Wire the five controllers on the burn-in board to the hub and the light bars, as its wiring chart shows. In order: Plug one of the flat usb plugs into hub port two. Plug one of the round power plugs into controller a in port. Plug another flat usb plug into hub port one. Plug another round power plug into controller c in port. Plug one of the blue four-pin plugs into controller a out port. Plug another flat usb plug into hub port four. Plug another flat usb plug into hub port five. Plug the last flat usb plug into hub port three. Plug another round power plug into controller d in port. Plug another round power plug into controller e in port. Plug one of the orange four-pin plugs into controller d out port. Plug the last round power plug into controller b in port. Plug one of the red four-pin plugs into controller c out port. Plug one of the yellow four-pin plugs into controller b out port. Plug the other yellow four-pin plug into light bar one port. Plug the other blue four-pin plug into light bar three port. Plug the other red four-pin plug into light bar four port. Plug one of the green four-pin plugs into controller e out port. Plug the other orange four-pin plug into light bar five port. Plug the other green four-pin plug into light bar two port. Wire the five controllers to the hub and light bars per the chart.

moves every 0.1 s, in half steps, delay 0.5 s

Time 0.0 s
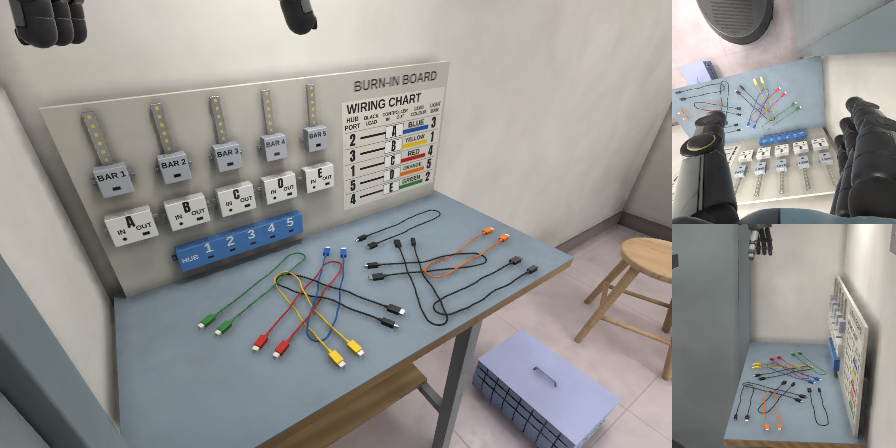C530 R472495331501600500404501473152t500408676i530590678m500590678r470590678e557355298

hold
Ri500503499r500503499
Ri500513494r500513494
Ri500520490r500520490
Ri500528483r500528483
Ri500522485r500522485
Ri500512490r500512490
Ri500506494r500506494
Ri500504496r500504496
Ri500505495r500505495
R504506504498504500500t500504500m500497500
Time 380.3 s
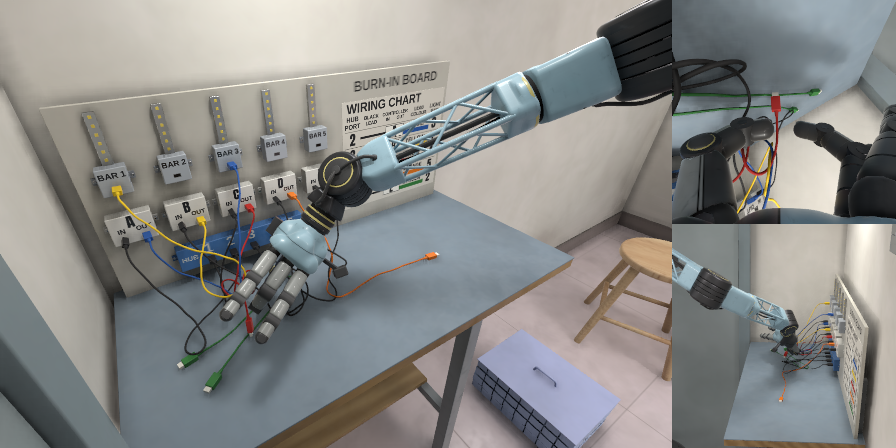C530 R461608366439569461507455411023t500476658i530625657m500522660r470622659e606508376

R496512496
hold
hold
hold
R498504498500498500500m500499500r500502498
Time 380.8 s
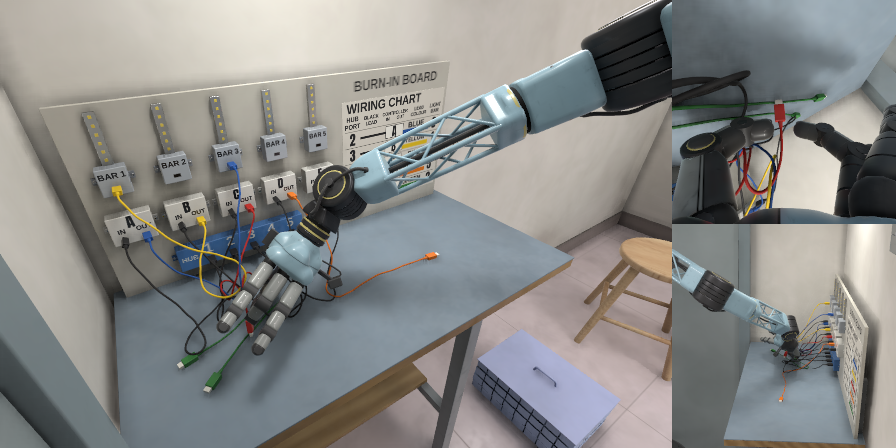C530 R459614365438568460508455411023t500476658i530625657m500522660r470622659e601510375

R496508498498496500500t500501500i500499501m500498499e484498500
R496510498498494500500t500503499i500495504m500494498r500499500e480500500
R496508498498492500500t500501500i500500501m500498499r500503497e482504498
R498508498498494500500i500501499m500501500r500505496e488508496
Rt500500501m500502501r500503497
Rr500505496
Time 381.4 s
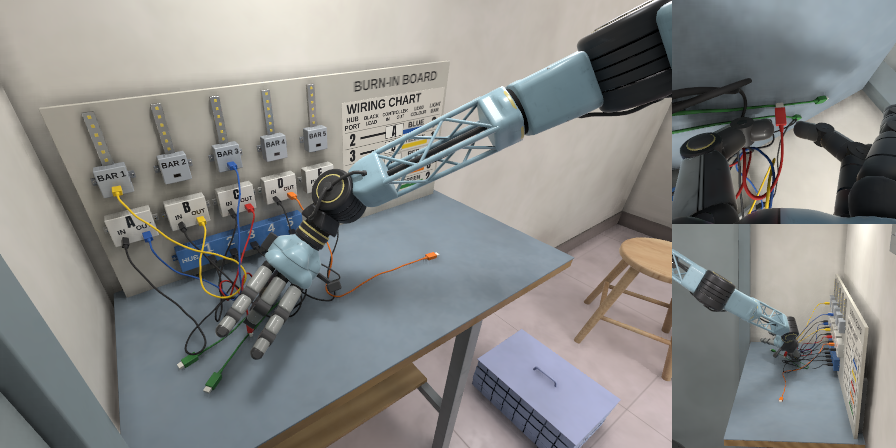C530 R458615364439568460508455411023t500476658i530625657m500522660r470622659e600511375

Rr500502498
hold
hold
Rt500504500m500497500
Rt500505500m500495500
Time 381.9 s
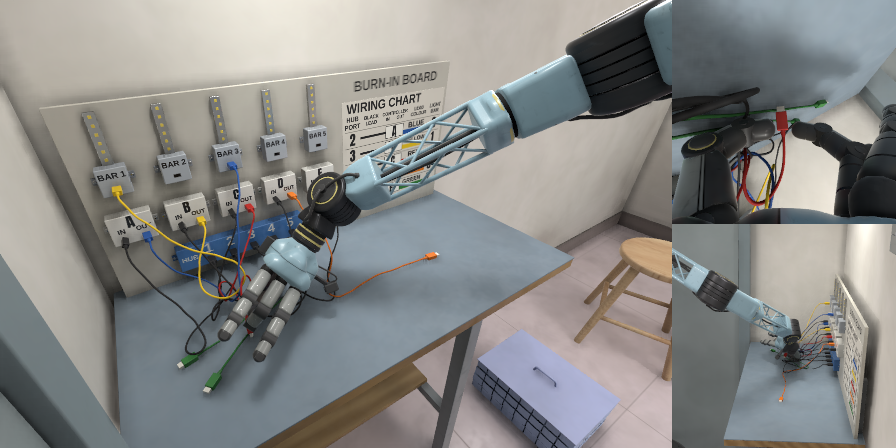C530 R457617364441567456513454412020t500477658i530624657m500520659r470623659e596511375

Rt500505500
Rt500504500m500495500
Rt500504500m500495500
Rm500495500
Rt500500499m500499499
Rt500508495i500497503m500486492r500497503
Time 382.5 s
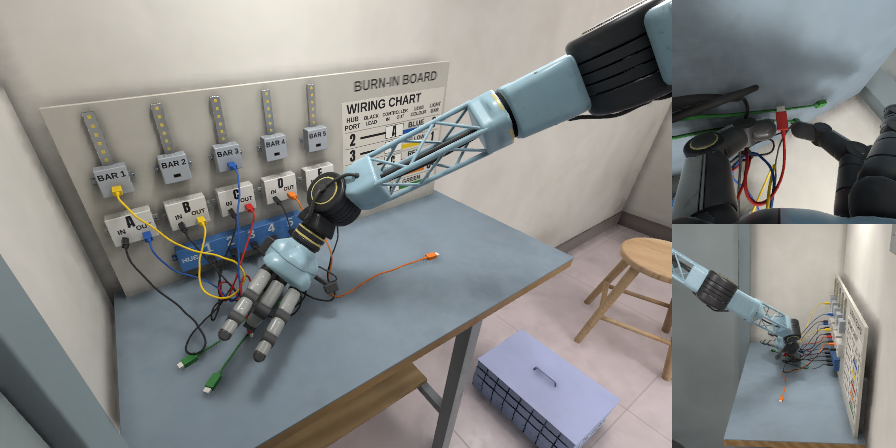C530 R457617364441567456513454412016t500479658i530624657m500518660r470624657e596511375

Rt500516489i500493506m500474482r500493506
Rt500522485m500467475
R500498498i500492506r500492506
R502494496t500523484i500492506m500467475r500492506
R504488494t500524482i500492506m500467475r500492506
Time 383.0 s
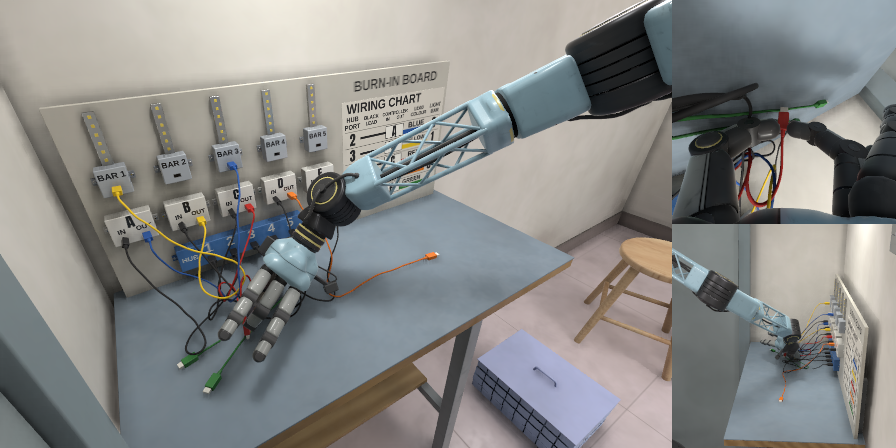C530 R457617364441567456513454412008t500483659i530624657m500514661r470624657e596511375

R506484494t500525482i500492505m500467475r500492505
R510478492498498496500t500527480i500492505m500470480r500492505
R514474490498498490500i500492505m500478489r500492505
R518470488498496482500i500492505r500492505e480438520
R518472488498494476500i500492504e474444516
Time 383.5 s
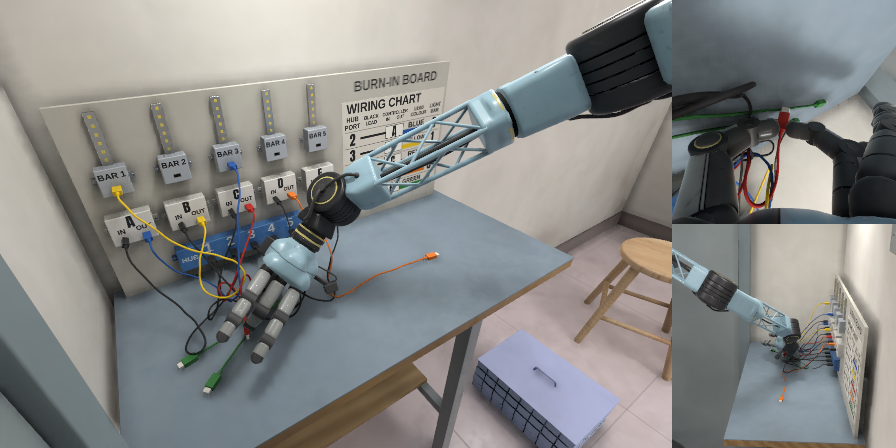C530 R457616363441567456513454412006t500482660i530615665m500512659r470615665e596511375

R510484494t500525481m500476485e482470508
Rt500525481e492492502
Ri500496501m500475484
Rt500524482i500494503m500476485r500497501
Rt500520485i500500501m500482489r500502499
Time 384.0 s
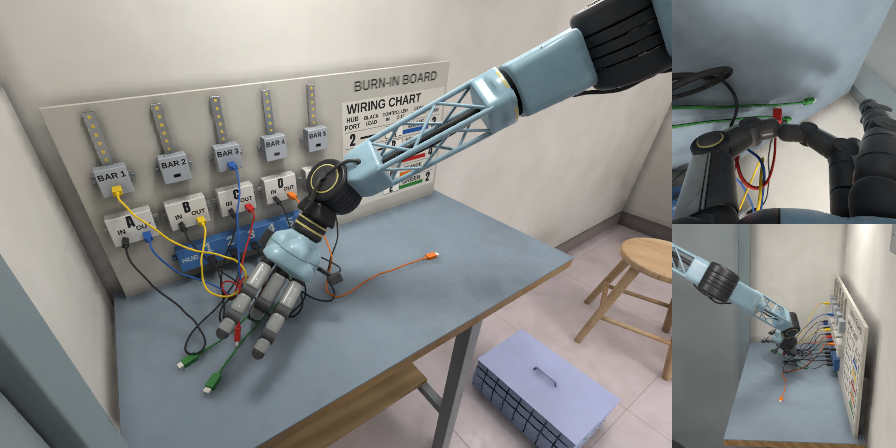C530 R460612361444570455511452413000t500484660i530604672m500502653r470604672e596501378

Rt500506492i500514493m500499499r500513492
Rt500493498i500523486m500516505r500521487
Rt500489499i500522486m500521506r500517488
Rt500490501i500516489m500518506r500513490
Rt500494500i500511491r500509492
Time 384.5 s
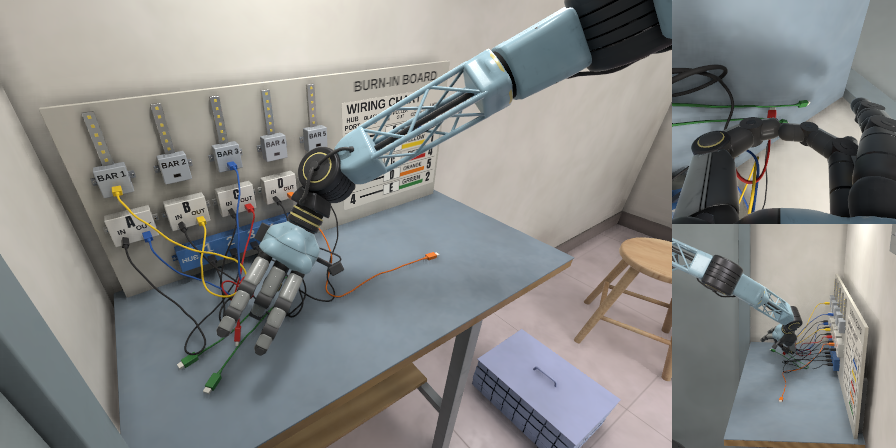C530 R462609360452574453509451413000t500485660i530595676m500503654r470599675e594498379

hold
hold
Ri500504496
Ri500504496
R498504500504502502500
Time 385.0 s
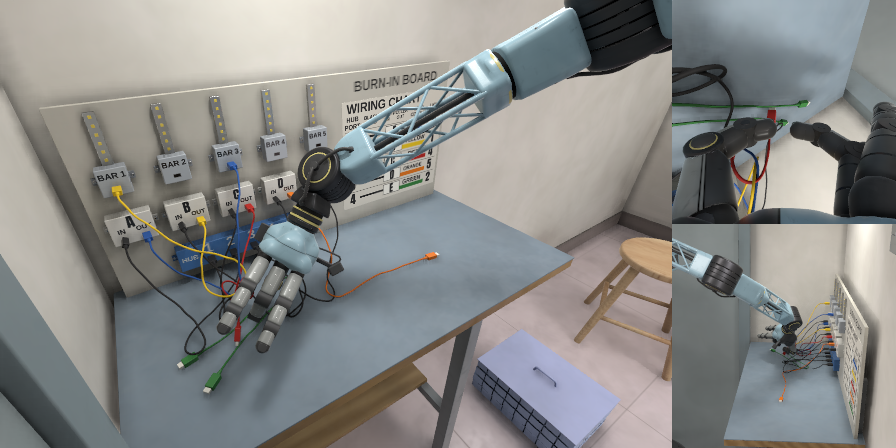C530 R462609360452574453509451413020t500477659i530619662m500520659r470618662e594498379

R496508502510502502500i500504496
R492512506516502504500
R488516508520502506500
R488518506520502508500
R488516508518502508500
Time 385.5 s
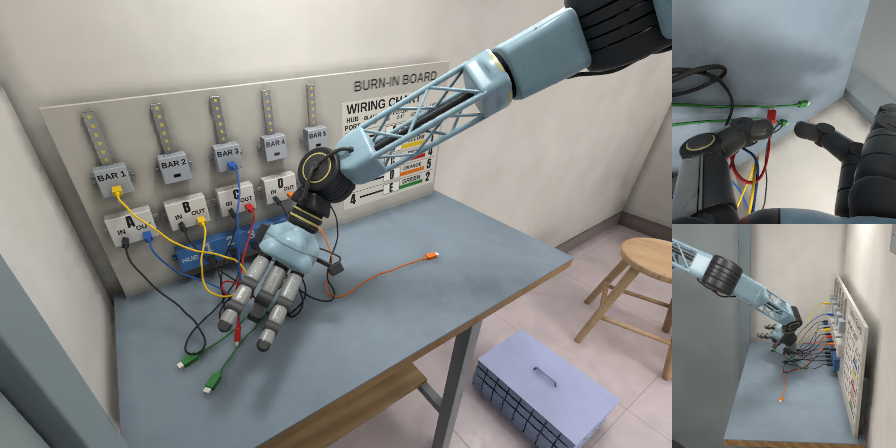C530 R462609360452574453509451413025t500475658i530622659m500523660r470625657e594498379

R486512504512500506500
R482504500506500502500
R486502498
R490500498
hold
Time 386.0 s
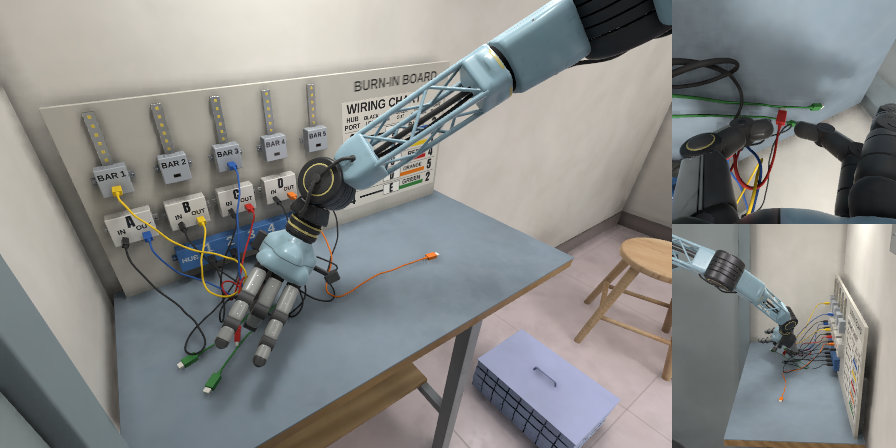C530 R460612362448577464509464407025t500475658i530622659m500523660r470625657e591494380

hold
hold
R498504498500498500500t500501500i500503497
R494508496500494500500m500499500
R490512492500492498500
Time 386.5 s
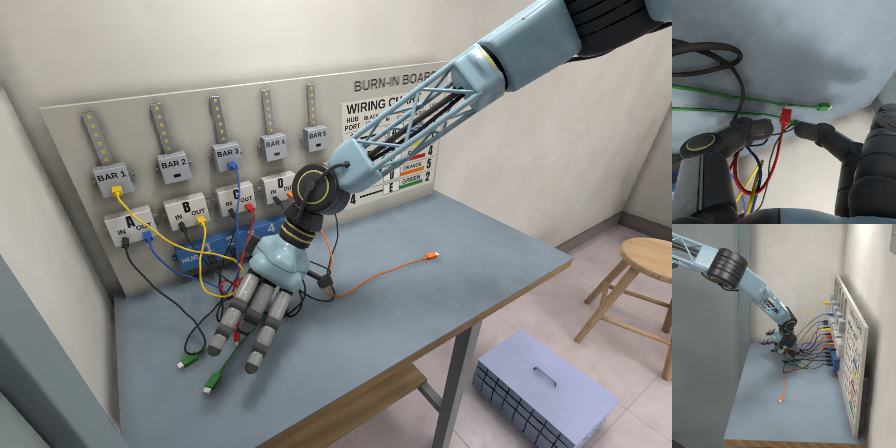C530 R456614362446578469510469405025t500475658i530622659m500523660r470625657e587493380

R488514490500490498500
R488514490500490498500
R490514492500490498500i500503497
R492510494
R494506496500496500500
Ri500503497
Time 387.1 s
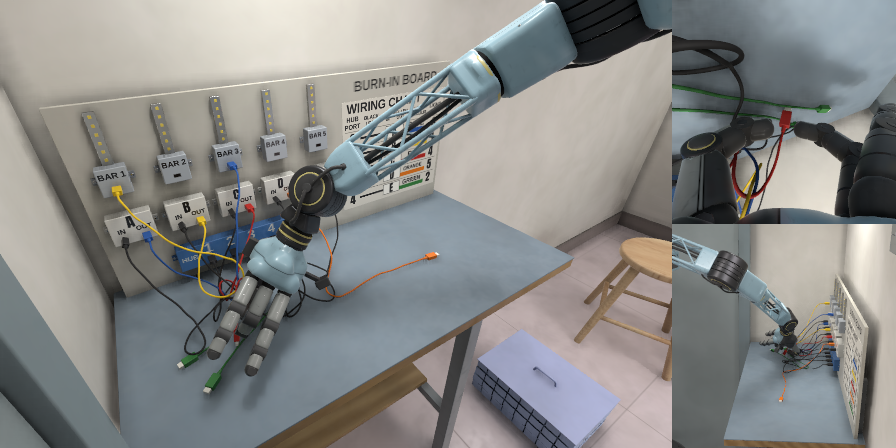C530 R455615362447578468512469406024t500475658i530621660m500523660r470625657e586495379

hold
hold
Rt500500499i500503497
R498500500
R496500498i500503497
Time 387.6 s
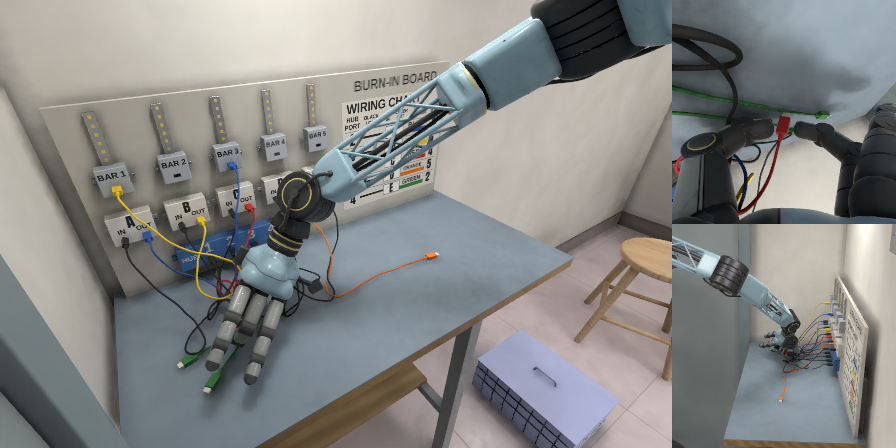C530 R452619359451579463519469407023t500476658i530620661m500522660r470625657e582500377

Ri500503497
Ri500503497
R500500500t500503500i500508493m500497500
Rt500505500m500495500
hold
Rm500495500
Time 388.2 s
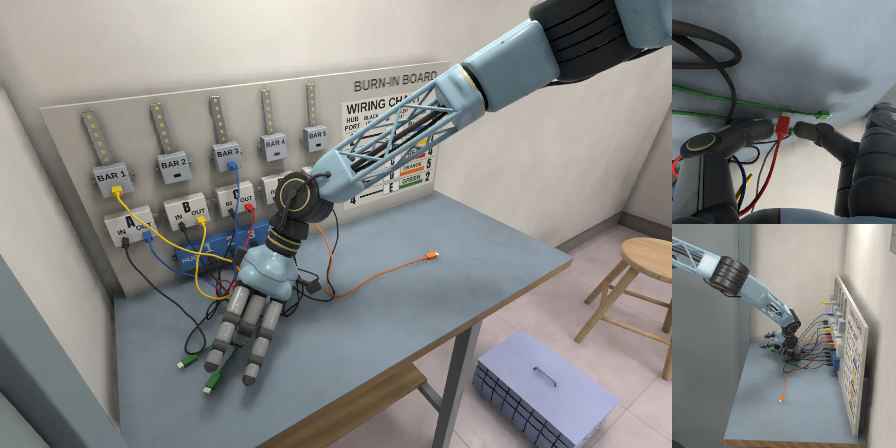C530 R452619359451579463520469407023t500476657i530617663m500522660r470625657e582500377

Rt500503500m500495500
Rt500498500m500500501
Rt500502499i500502498m500495498r500498502
Rt500505497i500498502m500491495r500494505
Rt500508496i500494505m500488493r500493506
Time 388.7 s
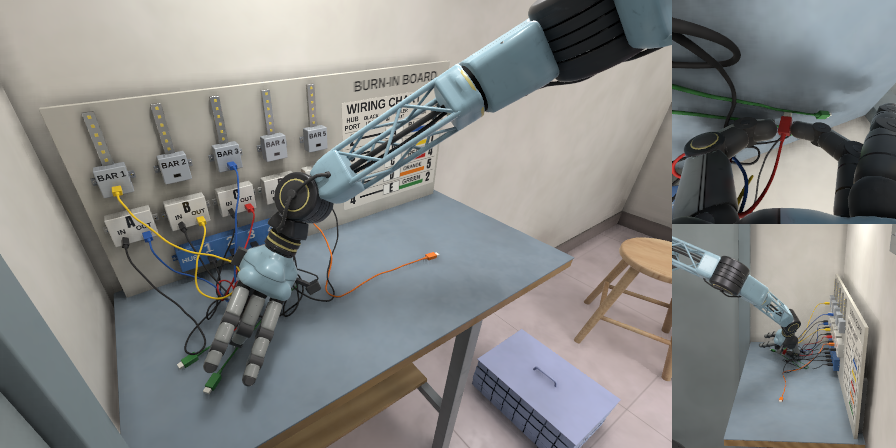C530 R452619359451579463520469407015t500480657i530622660m500518660r470625657e582500377

Rt500507497i500492507m500489494r500492506
R500498498t500504499i500491507m500494498r500492506
R502494496i500493505r500492506
R506486496t500505498i500495503m500493497r500492505
R508480494i500497502r500492505
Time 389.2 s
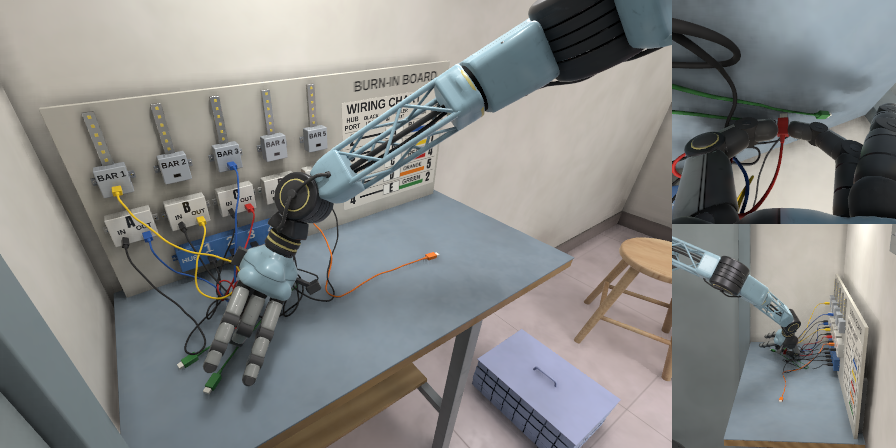C530 R452619359451579463520469407009t500481657i530620661m500513659r470621659e582500377

R512474490500500496500i500496502r500492505
R516472490502502488500t500505498i500495503r500492505
R524468488500502478500t500506498m500491496r500492504
R534464488500502468500t500507497i500495503m500490495r500492504
R542466490500502460500t500508496m500489494r500493503
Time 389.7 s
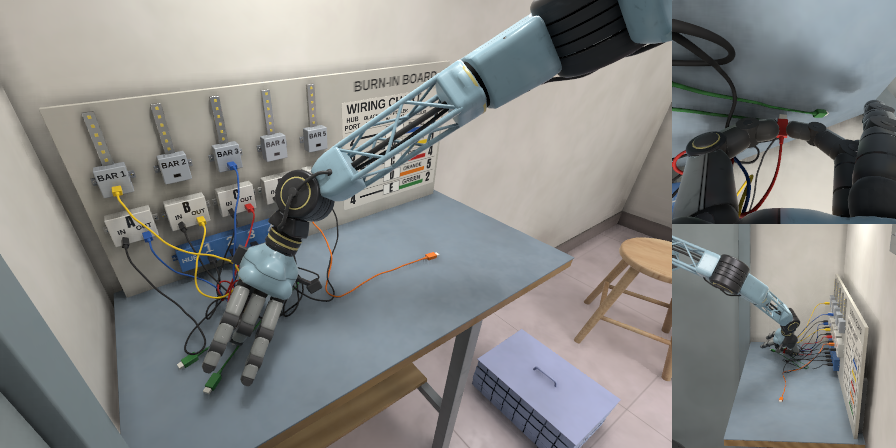C530 R452617358451579463520469407008t500482657i530609670m500513659r470609668e582499378

R546466490500502454500
R548472494500502450500m500488494
R550478502500502450500
R552490510502504450500
R552500516502504450500
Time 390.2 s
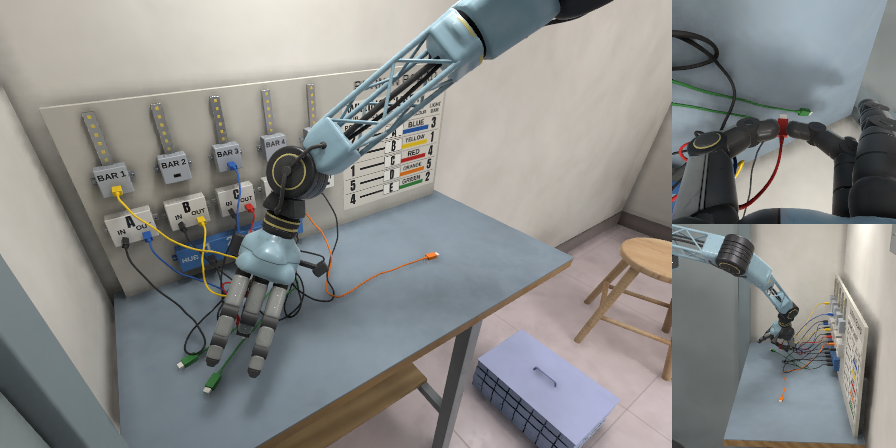C530 R459609355465587465512467406007t500482658i530603673m500513660r470598675e577481380

R554506518502502452500
R554510522502502452500
R554510522502502452500
R554510520502502452500
R556512520504502452500
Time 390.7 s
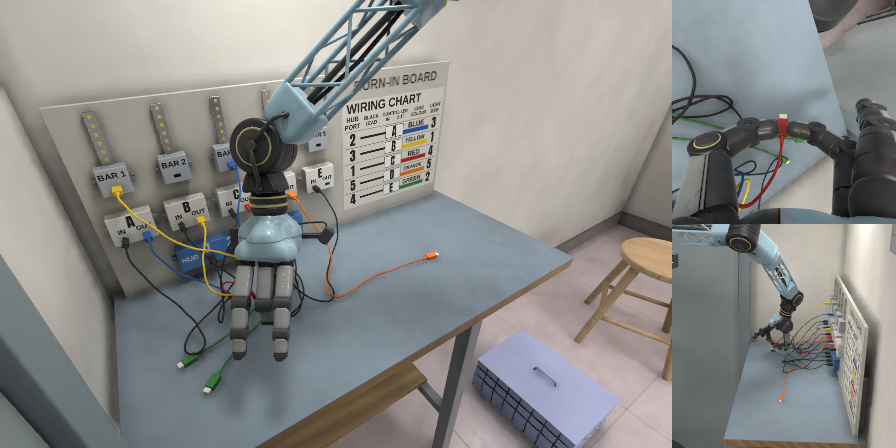C530 R474604356503594467494467406007t500482658i530601674m500513660r470595676e560463377

R556512520504502452500
R548510518504502458500
R540510516502502464500
R530508510502502474500
R518506504502500486500
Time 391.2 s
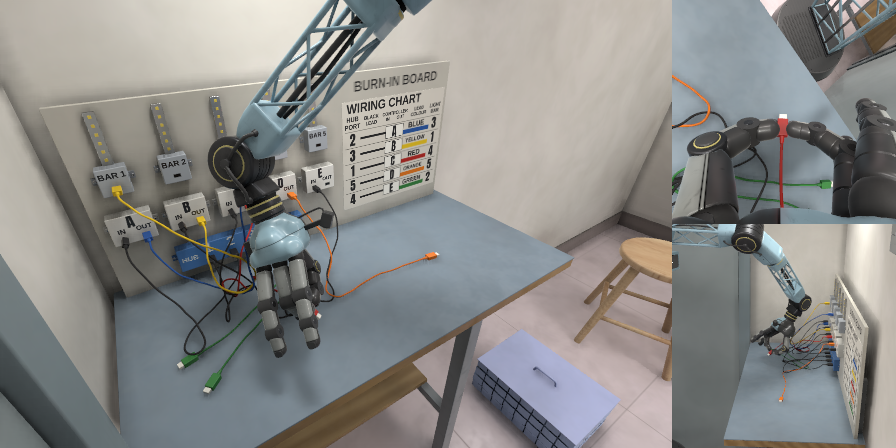C530 R489606362540586468479474406007t500482658i530601674m500513660r470595676e545466370

Rt500507497m500490494
Rt500504498i500499500m500493496
R500500500500500498500m500494497
Rr500502500
Ri500499500r500502499
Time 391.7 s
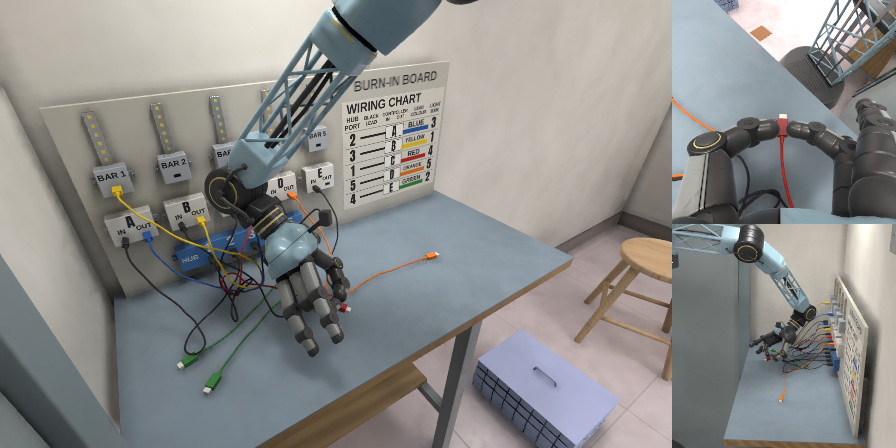C530 R500608366563571468470485406007t500482658i530601674m500513660r470595676e534477364

R502504498500502498500i500498500r500502499
R504512492500508496500
R506520486498514494500
R506526482496518492500
R508532480496520492500
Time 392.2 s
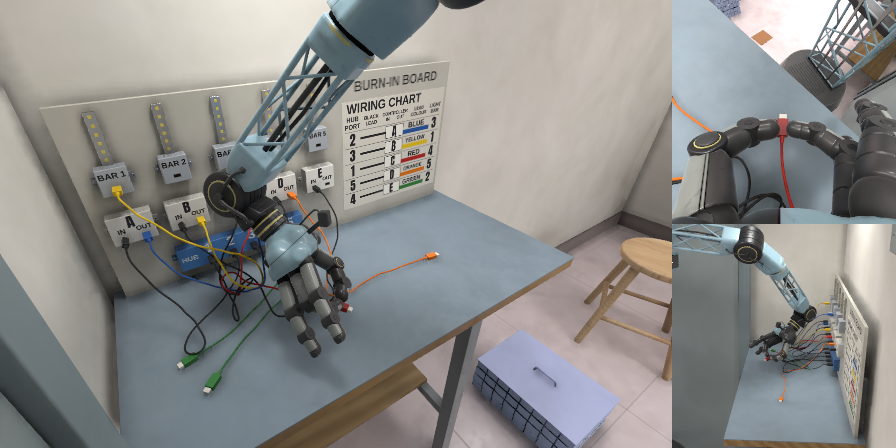C530 R500608366564570469470485406007t500482658i530600674m500513660r470596676e533478363

R506532482496518494500
R504528486498514494500
R500524494498508498500
R498520498
R498518500500502500500
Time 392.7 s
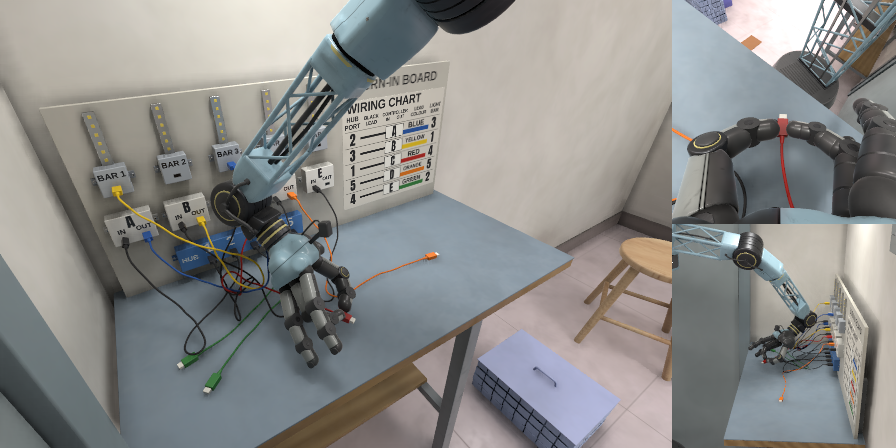C530 R501613363564566460459486410007t500482658i530598674m500513660r470597675e533484362

R498516500i500499501m500493496
R496516500t500505497i500498501m500491495r500498501
Rt500503499i500499501m500496498r500499501
Rt500501500i500501499m500500501r500499500
Rt500499500i500501499m500501500
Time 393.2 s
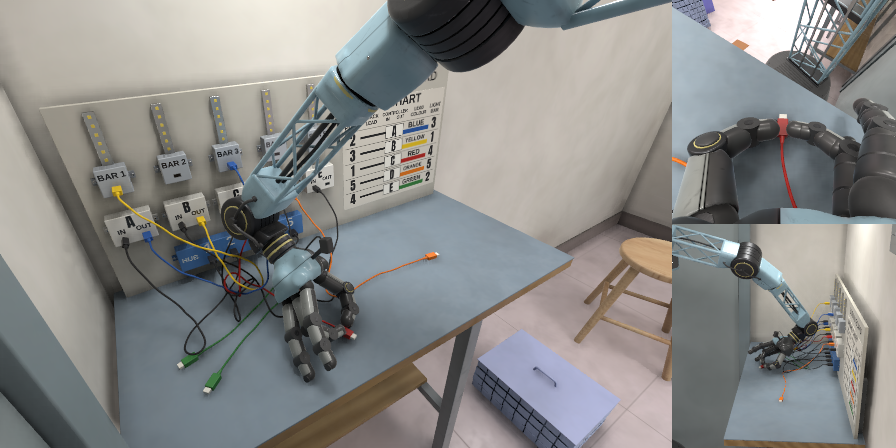C530 R502619360562563453451484414007t500482658i530598674m500513660r470598675e534493360

hold
Rt500498500m500502499r500500501
Rt500498500m500502500r500499501
Rt500495500i500502499m500506500r500501500
Ri500514493m500506500r500514492
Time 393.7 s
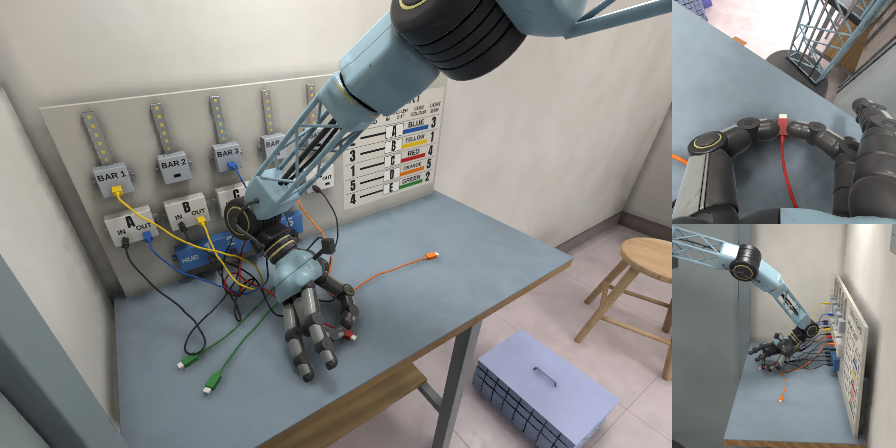C530 R502620361561563452452481414008t500483658i530597675m500513661r470599674e534496360

Ri500518489r500516491
Ri500516490r500523484
Ri500513491r500519484
Ri500510492r500514488
R496498502i500507494r500505496
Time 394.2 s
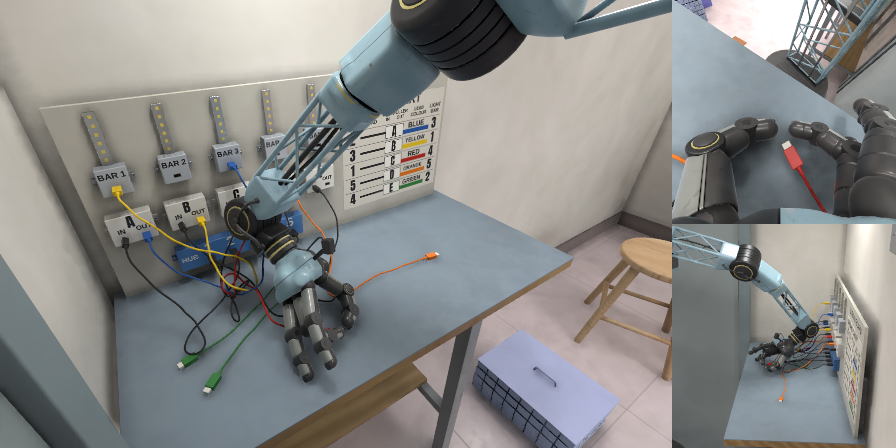C530 R502620361561563452452481414015t500479658i530598674m500517660r470599674e534496360

R490498504r500498502
R488498504i500503498
R494502502
hold
hold
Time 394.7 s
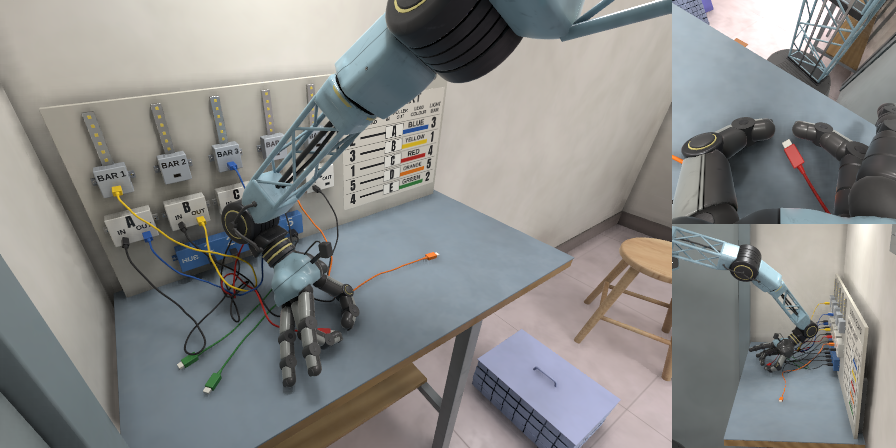C530 R501622360562563453450485414021t500477658i530621660m500521660r470628653e533496359

hold
hold
R500494500500498500500
R498486498500492500500
R490480498500478500500
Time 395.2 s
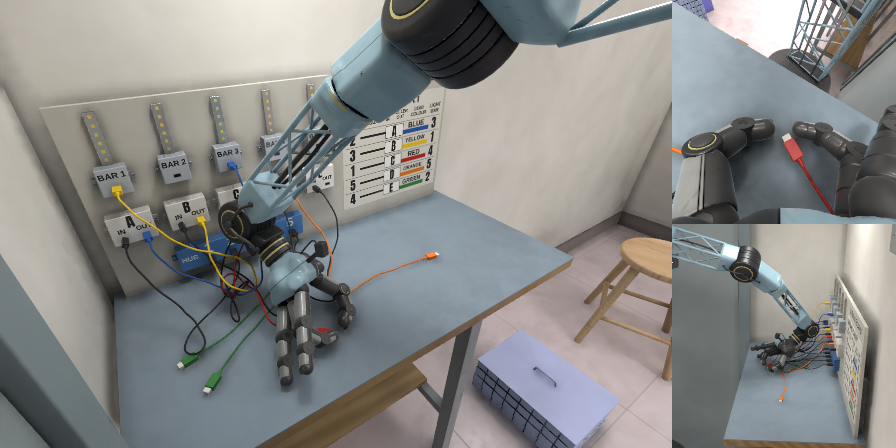C530 R499622361562563453450485414021t500477658i530625656m500521660r470625657e532498358

R484480498500464500500
R478486498500462500500
R472496500500468498500
R470504502502474498500
R470508500502480500500
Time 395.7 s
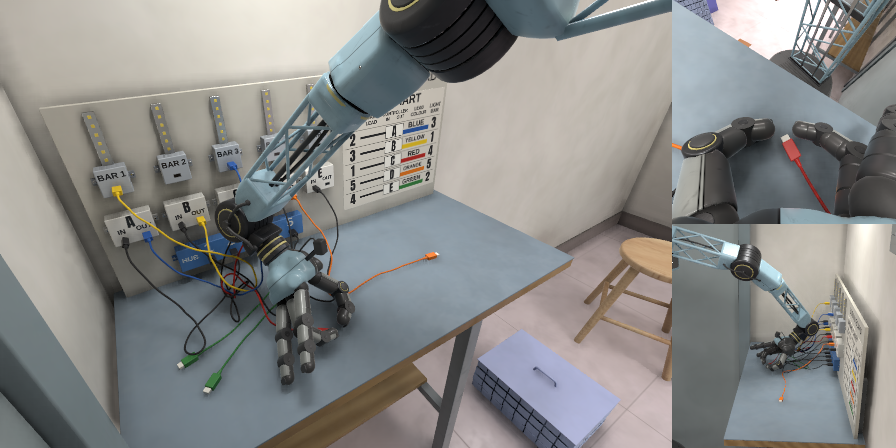C530 R499620361564563456454485412021t500477658i530625657m500521660r470625657e531496358

R476506500500486500500
R488504500500492500500
R496502502
R498500500500498500500
hold
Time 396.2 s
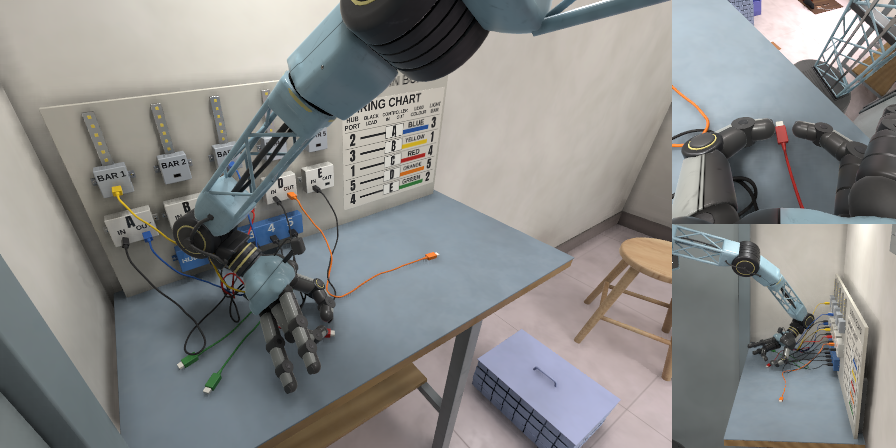C530 R492618362574563476481486403021t500477658i530625657m500521660r470625657e521494350

hold
hold
R502502500500502502500
R502506498500504504500
R502508498500506504500
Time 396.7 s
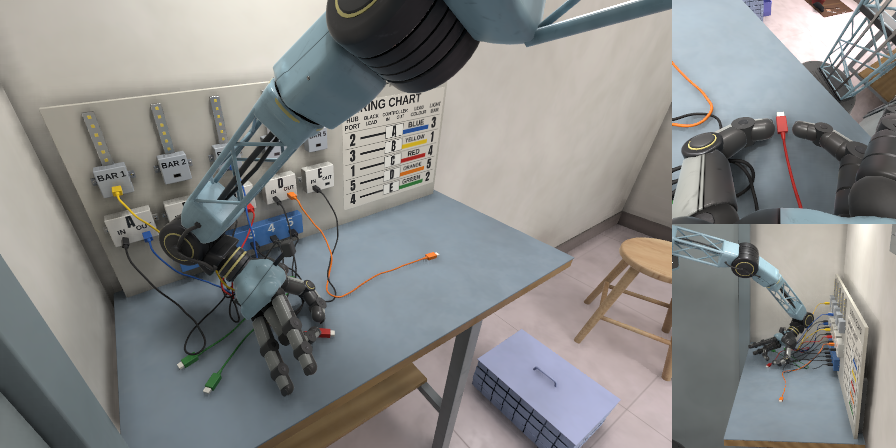C530 R490619362575563480487485402021t500477658i530625657m500521660r470625657e517496346

R502512498
R500514500
R500512500
R500506500
R500504500
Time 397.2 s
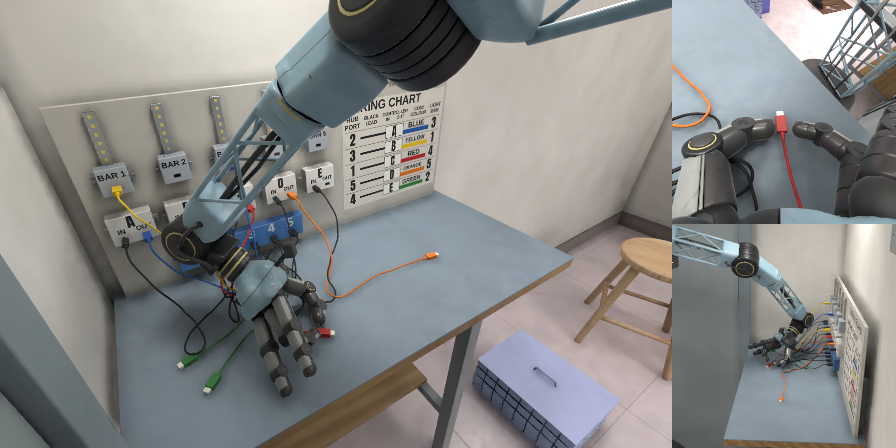C530 R490620361574564479485485402021t500477658i530625657m500521660r470625657e518496347

hold
hold
hold
hold
R498502500t500501500m500498499
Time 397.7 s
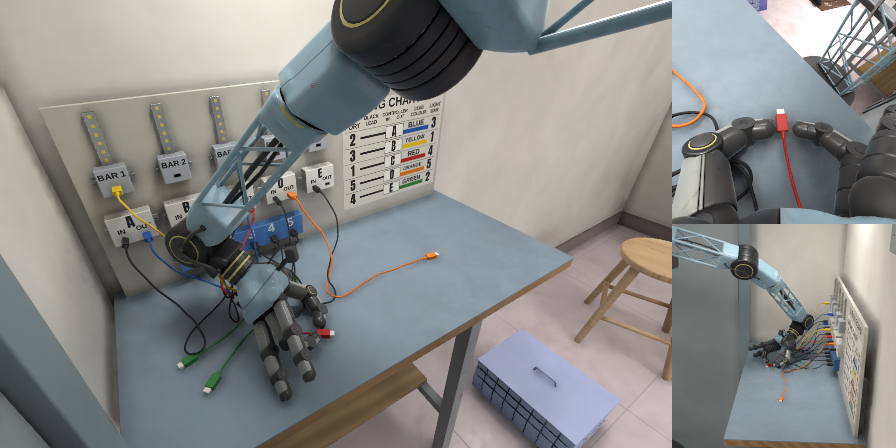C530 R490622361573564478484485402020t500477658i530625657m500521660r470625657e518498346

Rt500505500m500495499
Rm500495500
Rm500495500
Rt500503500m500495500
Rt500503500m500495500
Rt500502499i500499501m500495498r500499501
R500502498t500503498i500498502m500494497r500496503
Rt500504498i500496503m500493496r500494505
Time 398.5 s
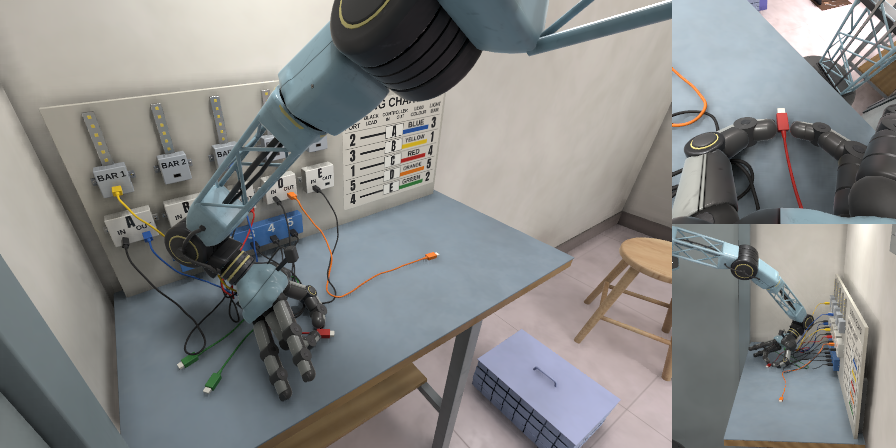C530 R490622362573564478484486402014t500480658i530625657m500517660r470625657e518499346

R500498498t500505498i500496503m500492496r500494505
R498492498i500497503r500495504
R498484500t500506497i500494504m500491496r500495504
R498476502500498500500i500493505r500494504
R498468506500490500500t500507497i500493505m500490495r500493505
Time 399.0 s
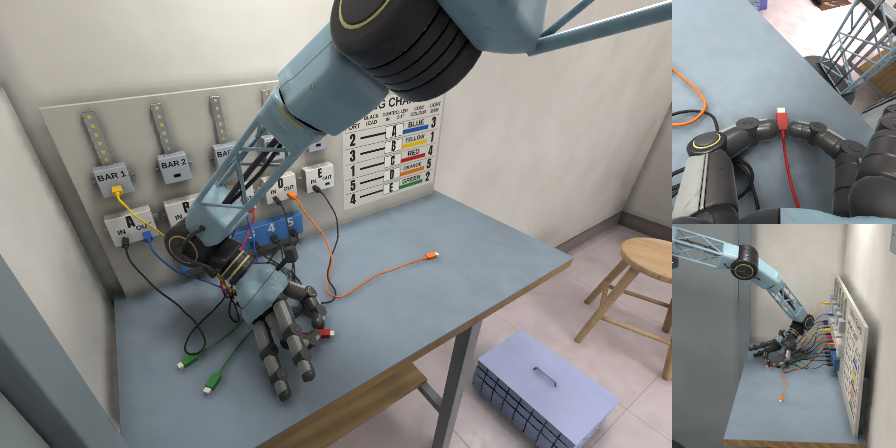C530 R490622361573564478484486402009t500482658i530624657m500514660r470623658e518499346

R500462508500480500500t500508496i500493505m500489494r500493505
R504450512500466500500i500493505m500488494r500494504e482430504
R508442516500454498500t500509495i500492505m500487493r500493505
R510436518502448500500i500493504m500486492r500493504
R510434520500442500500t500510495m500485492r500495503
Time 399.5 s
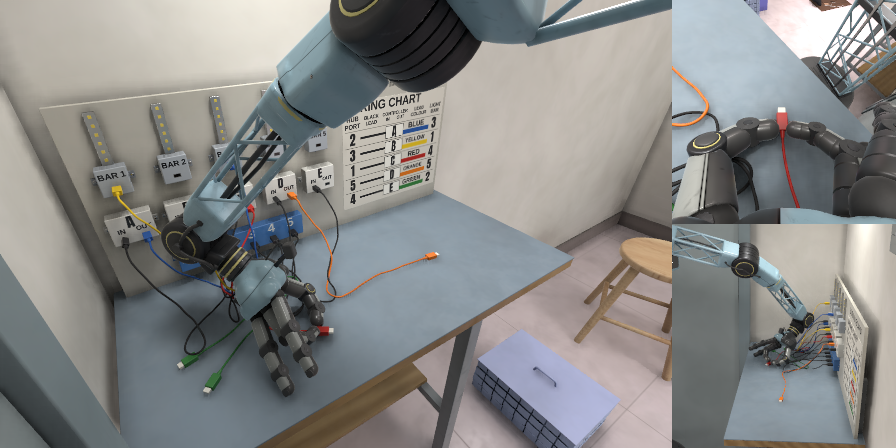C530 R489619361573565479485485402008t500482658i530616664m500513660r470616664e518496347

R510432524500440498500t500510494i500499501m500485491r500498501
R508434526502440498500i500501500m500484491r500501499
R502434536502440500500t500511494i500502499m500483490r500503498
R496434546500440500500t500511493i500502499
R488434556500440502500t500512493i500502498m500482489r500503498
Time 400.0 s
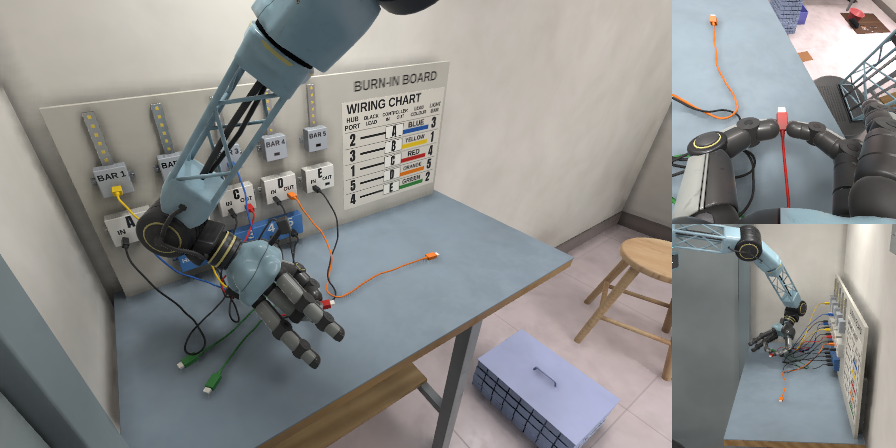C530 R490606366576565504518486403007t500482658i530606671m500513660r470606671e515476349

R482438564502440502500m500481488
R478438568502440502500t500513492i500501499
R478438568500440502500
R480436572500440504500t500514492m500479487r500500501
R480436572500440504500t500514491i500499501m500479486r500499501
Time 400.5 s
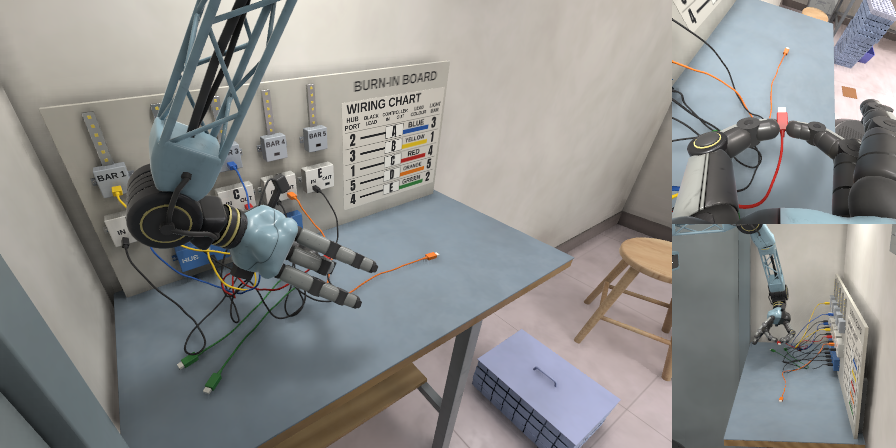C530 R492590374564564541563486423007t500482659i530605671m500513660r470605671e514449347

R480436574500440504500
R478438572498440504500t500515490i500498501m500477485r500498501
R480442572498442502500
R482450568498446502500t500516489i500498501m500476484r500498501
R482468562500458504500
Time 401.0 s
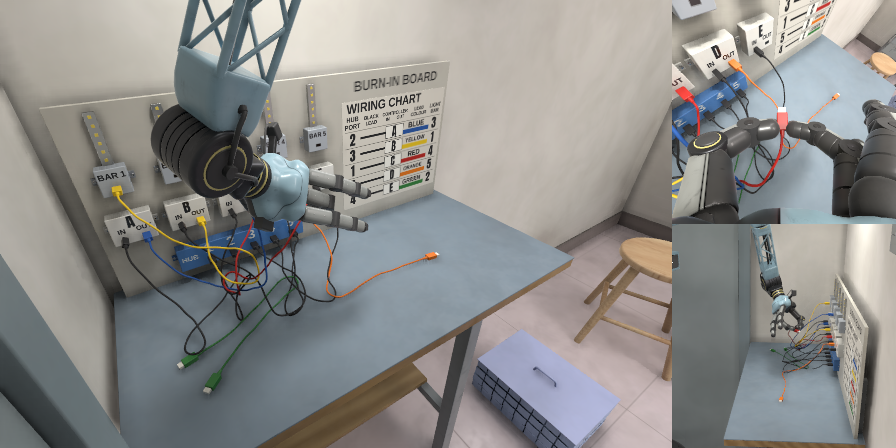C530 R485572394528565570596488474007t500482659i530607670m500513660r470608669e522425347

R482490554500470504500
R482510542498482502500t500517489i500498501m500474483r500498501
R484520532
R488518524500498502500t500518488i500497502m500473482r500497501
R490514518t500519487i500497502m500473480r500497502
